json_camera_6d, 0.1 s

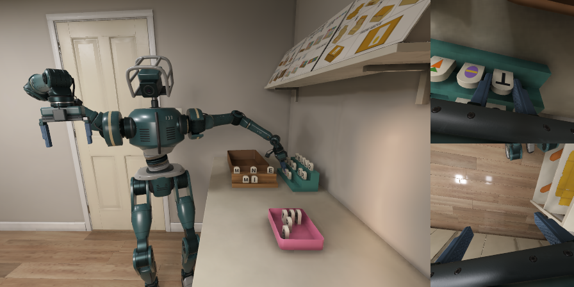R -506 -6 678, 3 98 22, 95 -9 30, 110. L 468 169 1325, 35 92 19, 3 -22 98, 36. Base. Camera 1315, -2 -98 -21
{"right": {"position": [-0.506, -0.006, 0.678], "rotation": [-0.316, -0.197, 0.928, 0.948, -0.092, 0.304], "gripper": 0.110}, "left": {"position": [0.468, 0.169, 1.325], "rotation": [-0.936, 0.335, 0.107, 0.033, -0.219, 0.975], "gripper": 0.036}, "base": [0.000, 0.000, 0.000]}

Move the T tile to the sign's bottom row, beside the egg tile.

{"right": {"position": [-0.506, -0.006, 0.678], "rotation": [-0.316, -0.197, 0.928, 0.948, -0.092, 0.304], "gripper": 0.110}, "left": {"position": [0.468, 0.169, 1.325], "rotation": [-0.936, 0.335, 0.108, 0.034, -0.219, 0.975], "gripper": 0.050}, "base": [0.000, 0.000, 0.000]}
